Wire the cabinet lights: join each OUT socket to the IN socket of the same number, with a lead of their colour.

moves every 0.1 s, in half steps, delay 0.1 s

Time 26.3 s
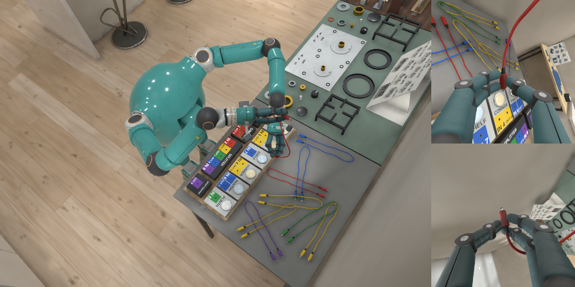C561 R522719389599513510485593533000t500491644i512514646m488503645e411764371 L517830406490553416430437468006t500512645i512488647m488489646e522796530

hold
hold
R499502498
hold
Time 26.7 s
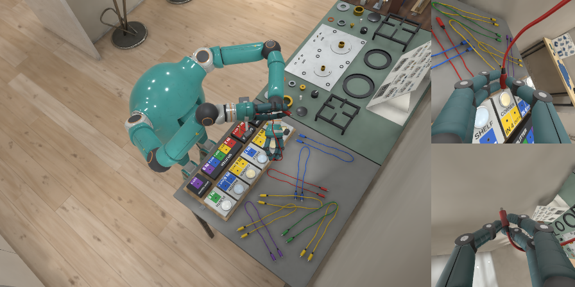C561 R522715390599511509487594530000t500491644i512514646m488503645e412762373 L516834405491555417425441470006t500512645i512488646m488489646e522797529

hold
hold
Lt500491497i500508497m500508497
L500498500t500499500i500501500m500501500
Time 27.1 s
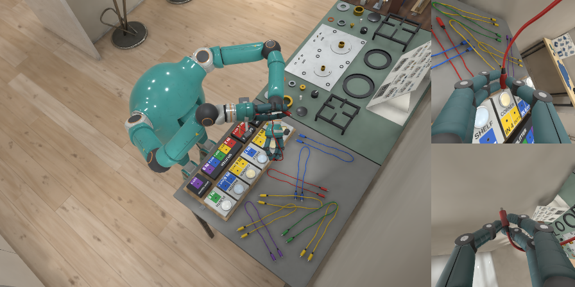C561 R522716389599511509487594530000t500491644i512514646m488503645e412762372 L516834405491555417425441470006t500512645i512488646m488489646e522797529

Lt500501500i500499500m500499500
Lt500502500i500497500m500497500
Lt500503499i500496499m500497499
Lt500507500i500493500m500493500
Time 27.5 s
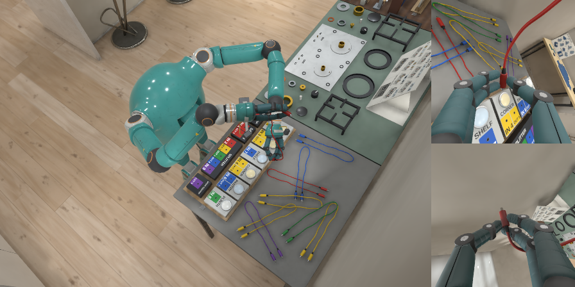C561 R522716389599511509487594531000t500491644i512514646m488503645e412762372 L516833405491555417425441470010t500514646i512487647m488487647e522797529

Lt500512500i500488500m500488500
Lt500510500
Li500494500
hold
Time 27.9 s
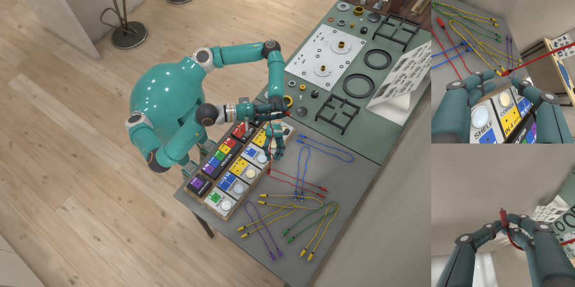C561 R522716389599511509487594531000t500491644i512514646m488503645e412762372 L516833405491555417425441470031t500525646i512476647m488477647e522797529

hold
hold
hold
hold
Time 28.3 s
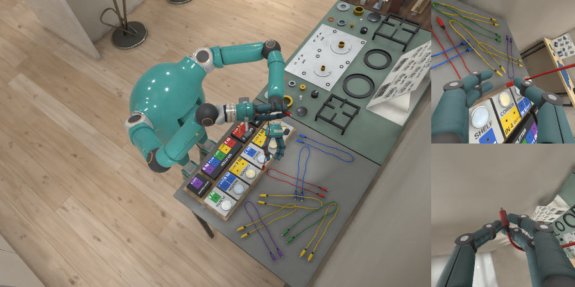C561 R522716389599511509487594531000t500491644i512514646m488503645e412762372 L516833405491555417425441470036t500527646i512474647m488474647e522797529

hold
hold
L501496510
L504486532
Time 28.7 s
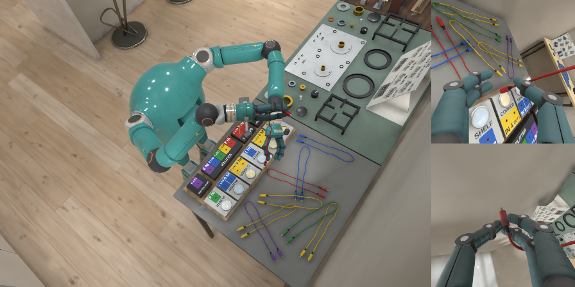C561 R522716389599511509487594531000t500491644i512514646m488503645e412762372 L516833405491555417425441470036t500527646i512474647m488474647e522797529

L506480553500496506500
L507482561501490516500
L505490549504480532500
L503500529506466553500
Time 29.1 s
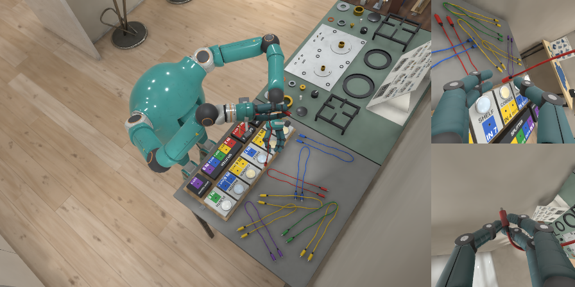C561 R522716389599511509487594530000t500491644i512514646m488503645e412762372 L518830415491554417430437467036t500527646i512474647m488474647e521795538

L502506512509458567500e497486509
L502510506510454570500
L500510506509454568500
L500510506509454568500
